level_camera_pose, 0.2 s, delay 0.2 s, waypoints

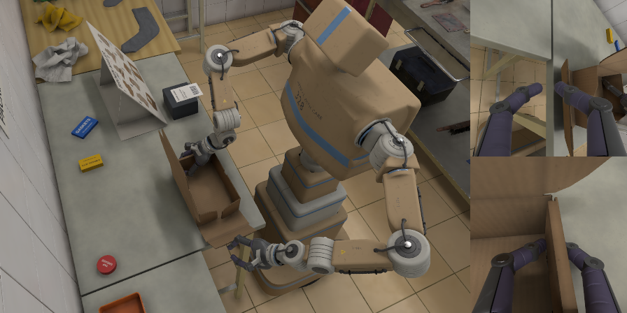R -149 1172 809, -68 70 -20, -31 -4 95, 4, tips 0 -9 145, 0 11 146. L 45 1118 474, -71 64 30, -33 -68 66, 16, tips 0 16 146, 0 -16 146. Base. Camera 1189, 4 80 60, 100 -5 0
R463793452432570480469496595004t500500500i500500500 L511780369429564530467432566016t500500500i500500500 B500500500

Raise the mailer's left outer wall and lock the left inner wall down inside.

R463794452432571481469496595000t500509497i500479489 L509785374428561532469429563016
